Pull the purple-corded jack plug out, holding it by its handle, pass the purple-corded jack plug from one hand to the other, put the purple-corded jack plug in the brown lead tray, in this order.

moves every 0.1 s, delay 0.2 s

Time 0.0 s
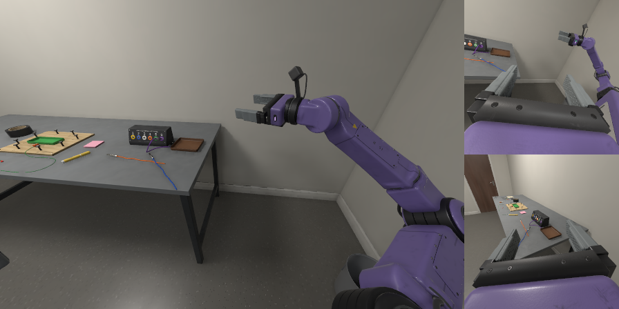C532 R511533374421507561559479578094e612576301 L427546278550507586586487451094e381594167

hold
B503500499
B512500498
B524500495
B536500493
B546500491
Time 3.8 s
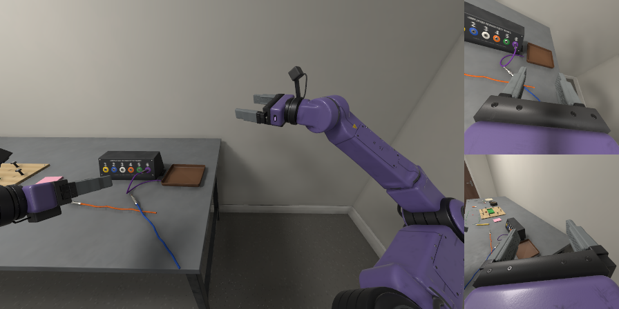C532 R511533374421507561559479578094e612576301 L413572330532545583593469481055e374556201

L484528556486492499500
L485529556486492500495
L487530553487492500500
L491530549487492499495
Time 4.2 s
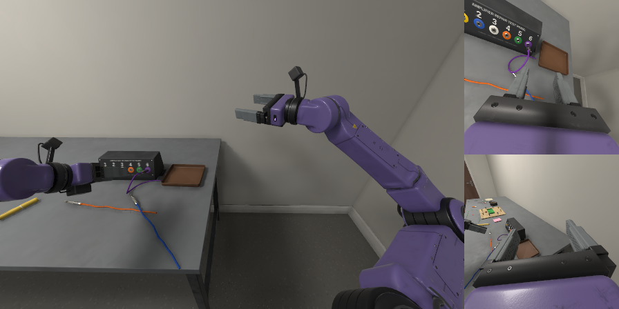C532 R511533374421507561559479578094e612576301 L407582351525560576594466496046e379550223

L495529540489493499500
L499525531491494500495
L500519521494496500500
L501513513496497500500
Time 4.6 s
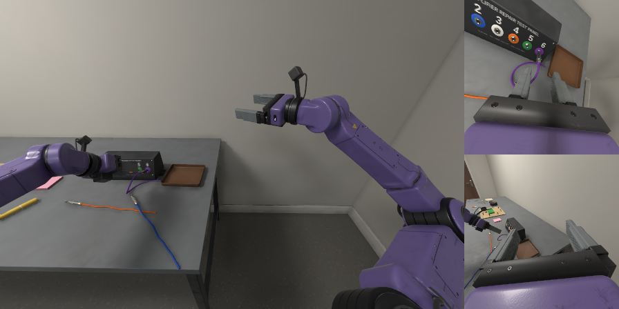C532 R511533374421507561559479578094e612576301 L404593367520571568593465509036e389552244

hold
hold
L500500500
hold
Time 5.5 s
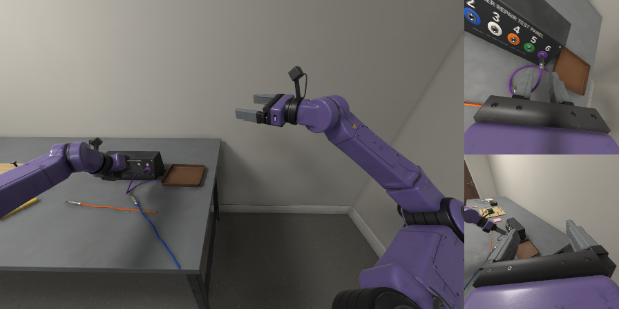C532 R511533374421507561559479578094e612576301 L405598372517574565593466514030e394555253

L503517514
L502515513500500500497
L503512510
L502508507
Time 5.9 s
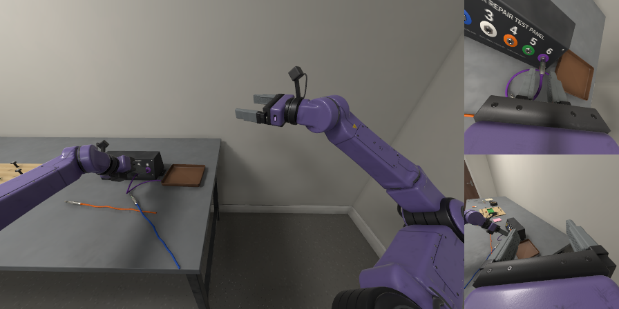C532 R511533374421507561559479578094e612576301 L405603377517574565593466514024e397558257

L501504504
L500502501
hold
L500500499500500500476
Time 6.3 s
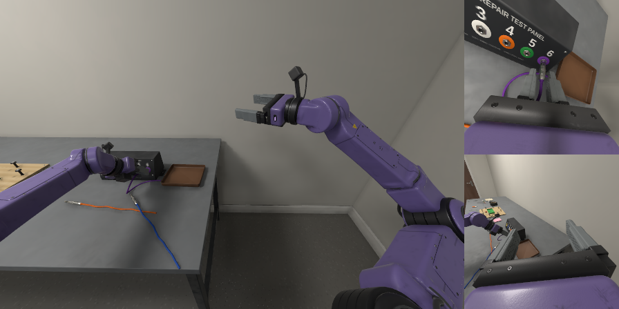C532 R511533374421507561559479578094e612576301 L406605379517574565593466514024e399561260

hold
hold
hold
hold
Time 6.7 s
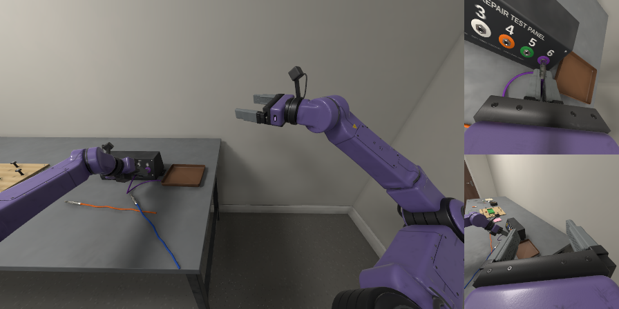C532 R511533374421507561559479578094e612576301 L406606379517574565593466514011e399561260

L500498497
L500497494
L500494489
L500492485
L500490482
L500489481
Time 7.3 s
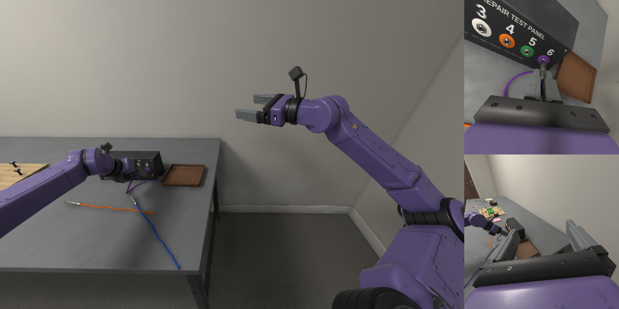C532 R511533373421507561559479578094e612576300 L406605377517574565593466514011e398560257

L500490482
L500492486
hold
L500499497
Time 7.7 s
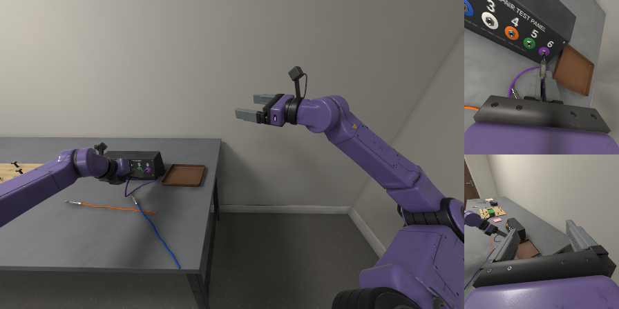C532 R511533374421507561559479578094e612576301 L406602372517574565593466514011e394557254

hold
hold
hold
hold
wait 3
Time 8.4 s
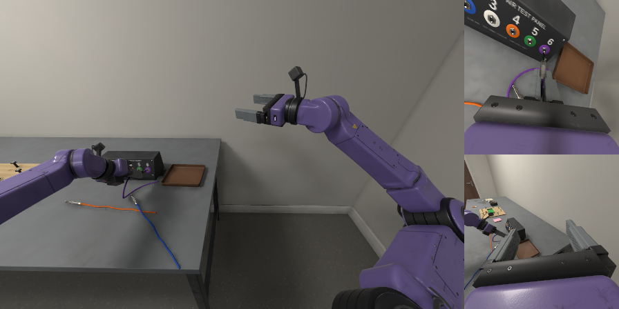C532 R511533374421507561559479578094e612576301 L406602371517574565593466514011e393555251

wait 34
L500497498501501500500
R500500499500500500494 L500492495501503500500
R497501497500499499500 L501483491502508500500
R493503494500497498494 L502475488503513500500
R486508489499493495500 L504469485504517501500
R479513484498490493495 L506466483504520501500
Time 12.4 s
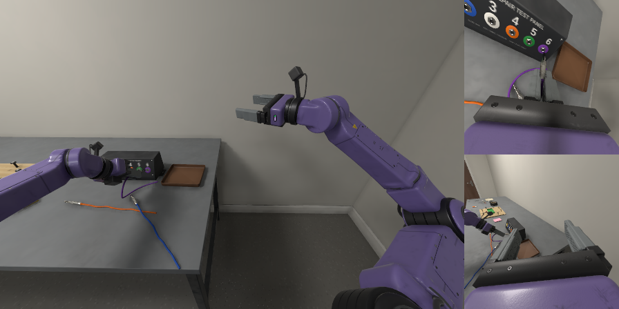C532 R510533373421507561559479578088e612576301 L406599369520574565593466510011e391555250

R472517479497486490500 L510467481504521500500
R467519475497484489494 L513470480505522500500
R465521473497483488500 L518474478505522500500
R465522472497483488494 L522477477505522500500
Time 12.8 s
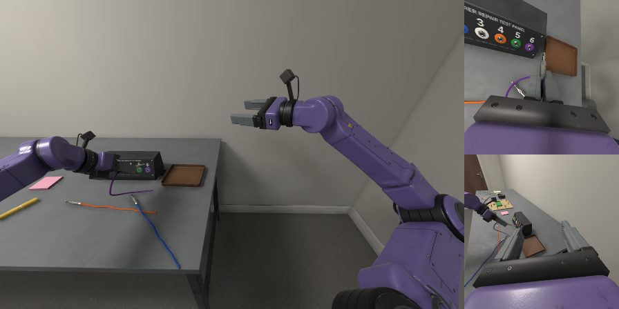C532 R504537368416515552548476584077e610575304 L408588363534571562594467487011e388555246

R465522472497482488500 L527481475504521500500
R466522472497482488494 L530484473504521500500
R466522472497482487500 L532486472504522500500e496497491
R466522471497483487494 L532486471504522500500
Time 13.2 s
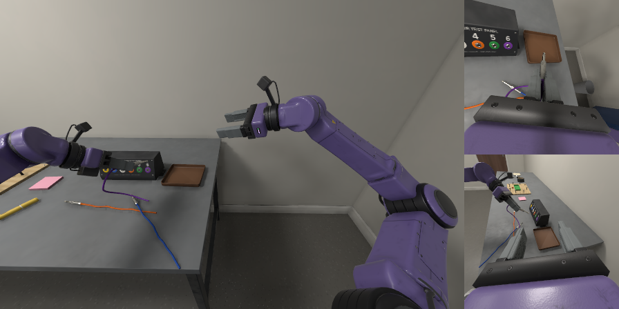C532 R491545359410529532525474593065e605573310 L415579355549567555587469461011e385555242

R466522472496483487500 L533486471504522500500
R466522472496483488495e469493522 L533487471505522500500
R467524474497483488500e466495522 L533487472505522501500
R468525476497483488494 L531487472505521501500
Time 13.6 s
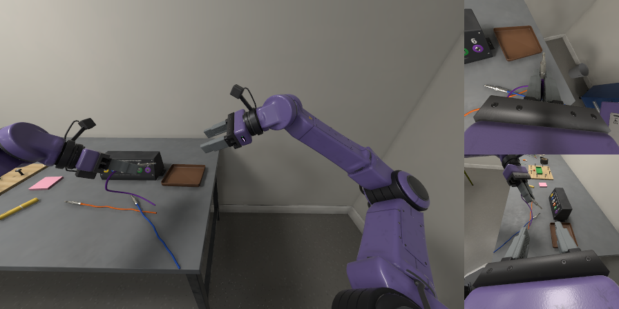C532 R479553348411545511500476597053e596570318 L427574345562565544573472438011e384554239

R471523481497484489500 L530488473504520500500
R476521485497486490494 L527489476503518500500
R482516490498489493500 L520492482502514500500
R489511494499493495500 L514495488501509500500
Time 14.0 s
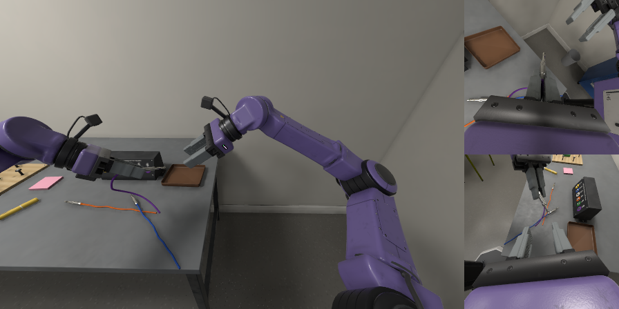C532 R467562340419558491476482595042e584568325 L438569335571563531555478419011e383553238

R495505497 L507498493501505500500
L503499497
R500500500500500500500
R500500500
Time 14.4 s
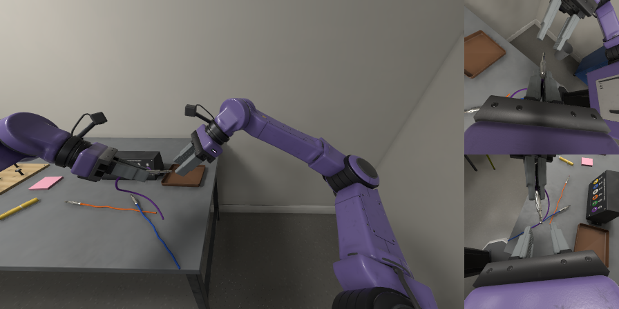C532 R462566337425563481465486592036e577567328 L444567330575562522543479412011e384553238

hold
hold
hold
hold
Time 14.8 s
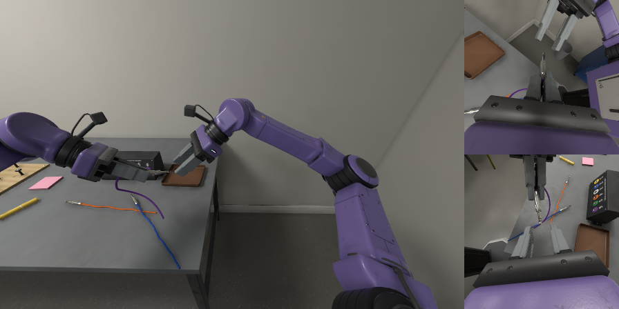C532 R462567337425563481465486592036e577567328 L444567329575562522542480412011e384553238

R499499500500500500497
R496499499
R492500497500500500497
R483500493
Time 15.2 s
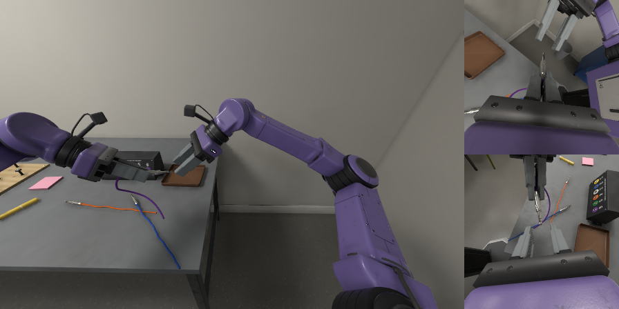C532 R462566337425563481465486592033e577567328 L444567330575562522542480412011e384553238

R476500490500500500497
R474500489
R477501490500501500497
R482501492
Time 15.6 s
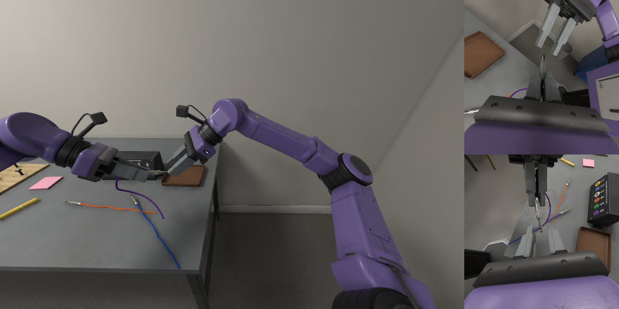C532 R458566336425563481465486592027e572566329 L444567330575562522542480412011e384553238

R488501495
R493501497
R497500499
hold
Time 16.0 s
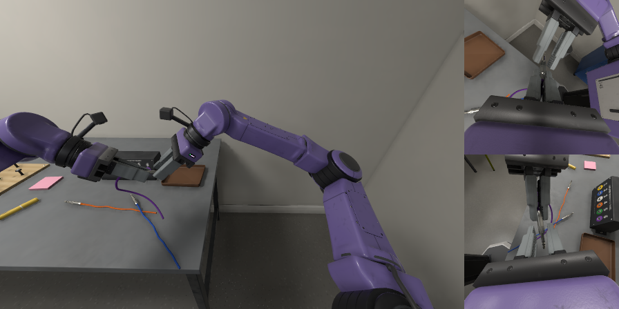C532 R449567332425563481465486593024e567564331 L444567330575562522542480412011e384553238

R500500500500500500476
hold
hold
hold
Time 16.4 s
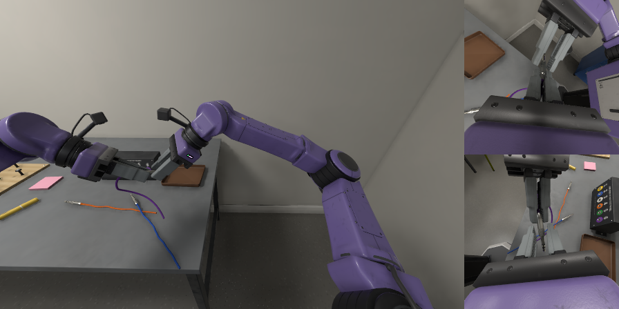C532 R448567332425563481465486593022e566564331 L444567330575562522542480412011e384553238

hold
hold
L500499500500500500525
hold
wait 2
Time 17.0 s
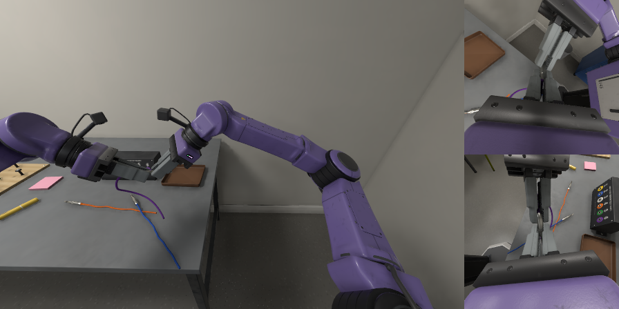C532 R448567332425563481465486593011e566564331 L444567330575562522543480412025e384553238

L499499499500500500510
L497497498
R502500501 L492493497500500500510
R505501503500502500500 L486488496
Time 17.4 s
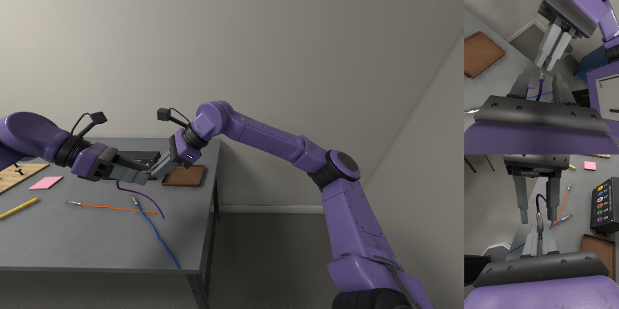C532 R448567332425563481465486593011e566564331 L444567330575562522543480412046e384553238

R507502509499506499500 L478483494500500500509
R508503517498511498500 L472480491
R502503528497515497500 L467478489500500500510
R493502538497518496500 L464478489
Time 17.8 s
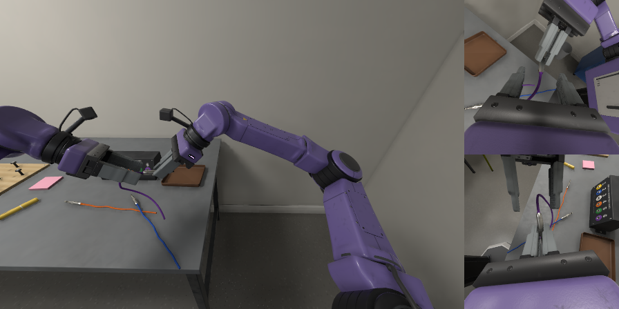C532 R450567333425563483468487594011e568565330 L439563328575562522543480412065e384552237

R485502544497519495500 L464480490500500500510
R481501547497520496500 L468484491
R480501547497520496500 L476488493499500500509
R481501548497521496500 L485492495
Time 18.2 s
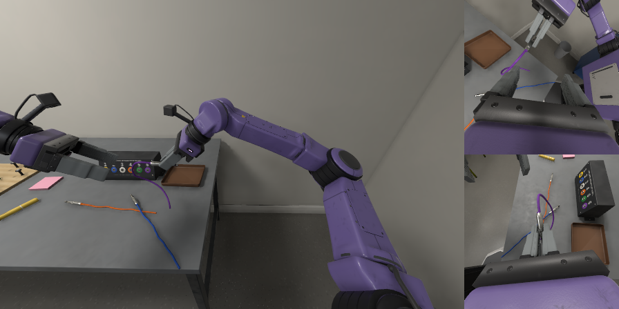C532 R448568345426567495487492599011e566562330 L427555324575562522543480412085e383550234

R481500548497521496500 L492496497
R481500548497521496500
R482503547497521496500
R483507545498521496500
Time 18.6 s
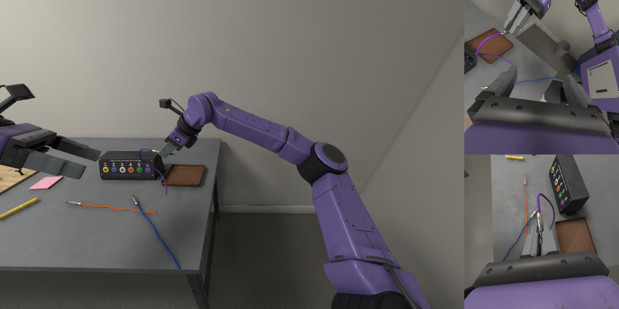C532 R442569363430571510511497599011e555558330 L420552322575562522543479412094e383549233

R486512540498520497500
R489517531498518497500
R493518522498514497500
R496514514499510498500
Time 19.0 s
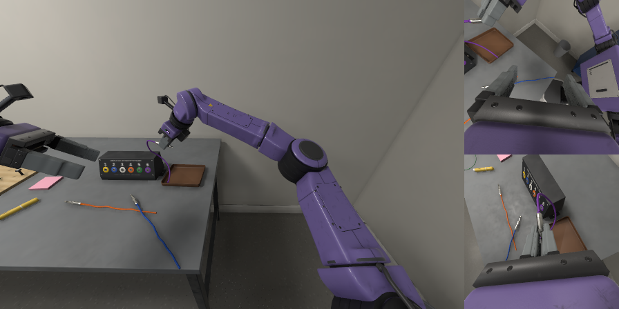C532 R436571379438575524536500593011e541555329 L420552322575562522543479412094e383549233

R499509507
R500504503500503500500
R500501501500501500500
R500500500
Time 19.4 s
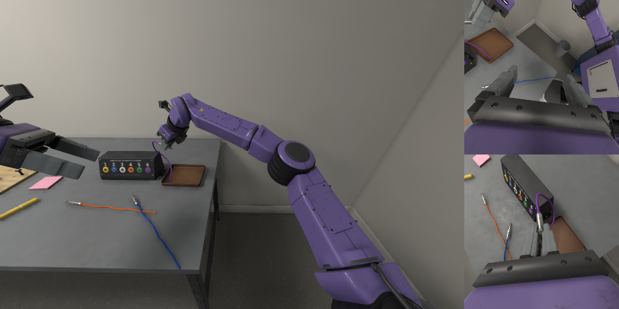C532 R434577385444577531548500588011e535556328 L420552322575562522543479412094e383549233

hold
hold
hold
hold
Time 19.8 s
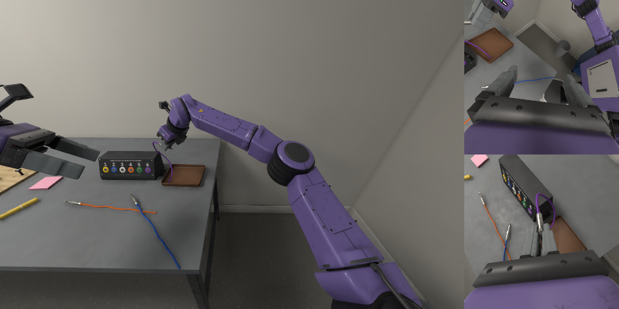C532 R434577385445577531549500587011e535556328 L420552322575562522543479412094e383549233

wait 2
R501504500
R502509500
R504519500
R506528499
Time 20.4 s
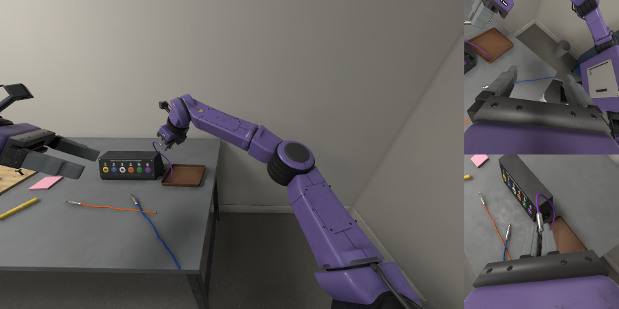C532 R434577385444577531549500587011e535556328 L420552322575562522543479412094e383549233

R510538499
R514542499
R517543500
R519540499
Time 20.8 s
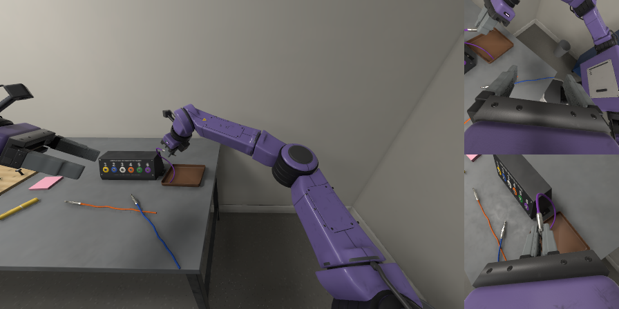C532 R436586385444577531549500587011e540560330 L420552322575562522543479412094e383549233

R522537500
R523536500
R522532500
R518529499
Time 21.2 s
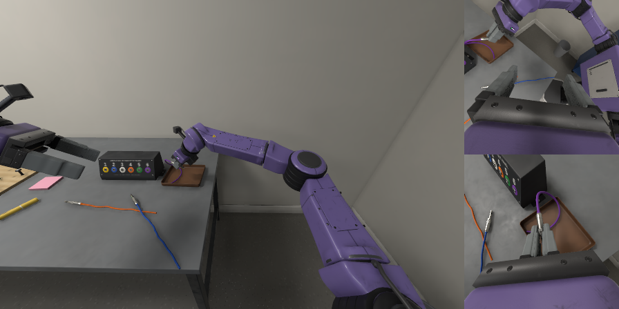C532 R442601385444577531549500587011e549566333 L420552322575562522543479412094e383549233

R512523499
R507519499
R503515500
R501512500500500500515
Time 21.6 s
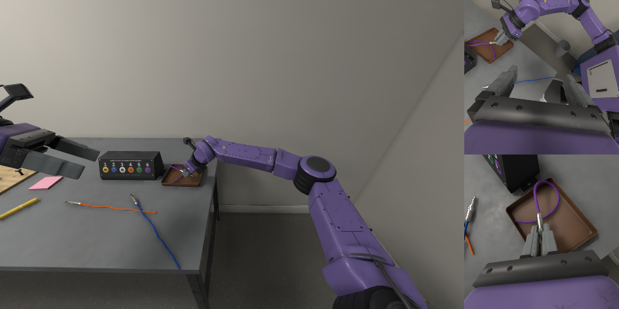C532 R449611385444577531549500587011e556571333 L420552322575562522543479412094e383549233

R500508500
hold
hold
hold
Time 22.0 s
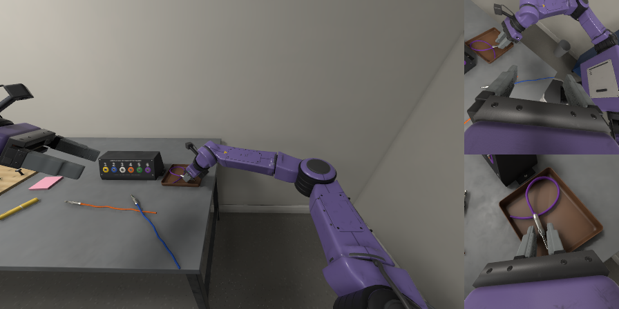C532 R450617385444577531549500587026e557573333 L420552322575562522543479412094e383549233

hold
hold
hold
R501496499
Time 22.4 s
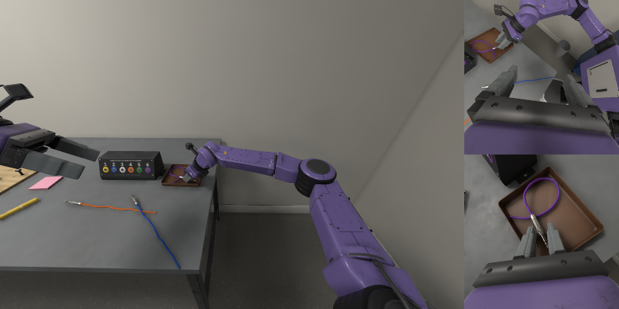C532 R450617385444577531549500587026e557573334 L420552322575562522543479412094e383549233

R503491498
R507483496e507495499
R511477495500500500522e512494498
R515471492
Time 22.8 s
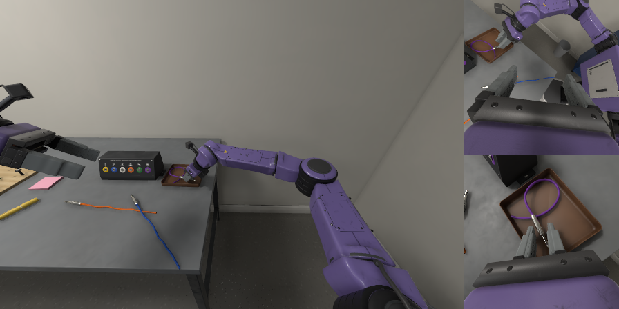C532 R451615384444577531549500587026e558572333 L420552322575562522543479412094e383549233

R518467491500500500540
R522461488500500500534
R526457486499500499517
R528454484
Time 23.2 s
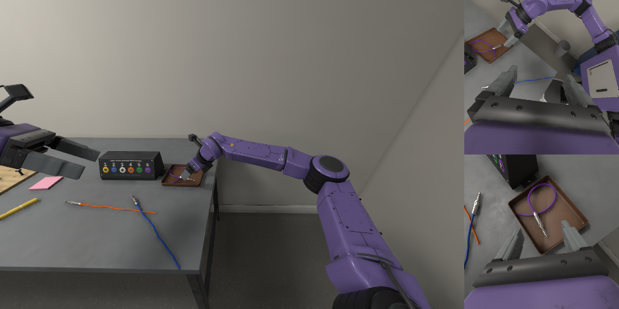C532 R456605382444577531549500587082e563569332 L420552322575562522543479412094e383549233

R527455484
R524461486
R519468489
R514478492500500500500
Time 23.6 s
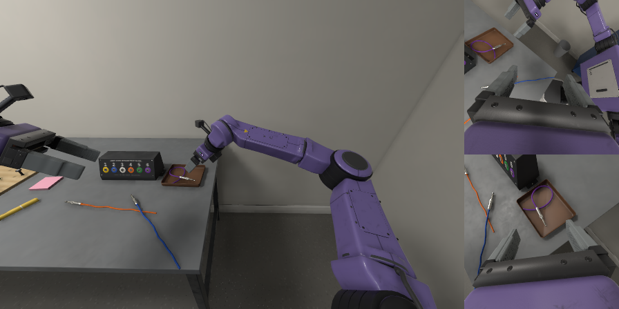C532 R466588376445577531549500587094e572563329 L420552322575562522543479412094e383549233

R508486495
R505493498
hold
hold
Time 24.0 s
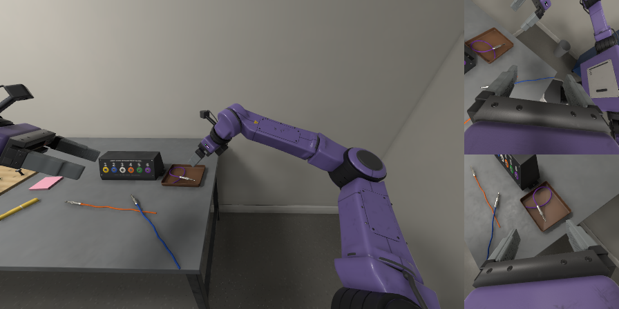C532 R470581373444577531549500587094e576560327 L420552322575562522543479412094e383549233

hold
hold
hold
hold
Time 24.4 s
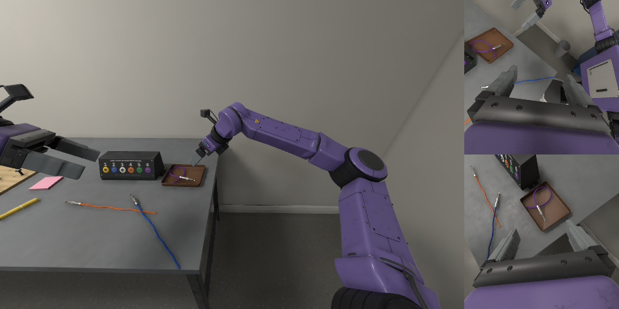C532 R471580373445577531549500587094e577560326 L420552322575562522543479412094e383549233

hold
hold
hold
hold
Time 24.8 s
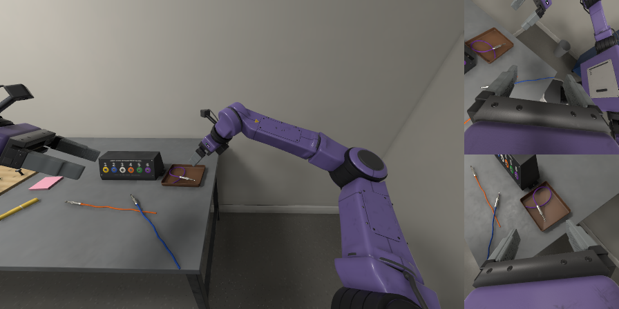C532 R471580373445577531549500587094e577560326 L420552322575562522543479412094e383549233

done
